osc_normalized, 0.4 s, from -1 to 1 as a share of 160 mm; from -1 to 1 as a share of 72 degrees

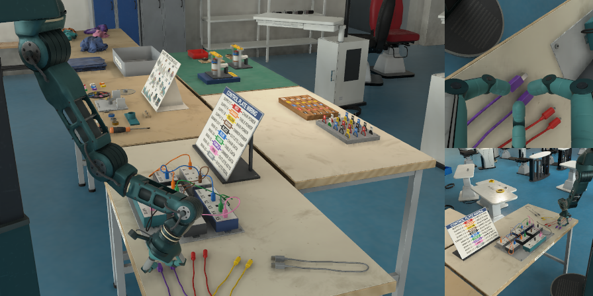R 245 -251 853, 19 52 -83, 96 8 27, 27, tips 0 -22 136, 19 11 136, -19 11 137. Base. Camera -475 -1367 1744, 61 70 -37, 76 -65 0

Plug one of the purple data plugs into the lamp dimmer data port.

[-0.003, -0.001, -0.116, -0.001, -0.010, 0.007, 0.63, 0.000, 0.000, 0.000, 0.000, 0.000, 0.000, 0.000, 0.000, 0.000, 0.000, 0.000, 0.000]
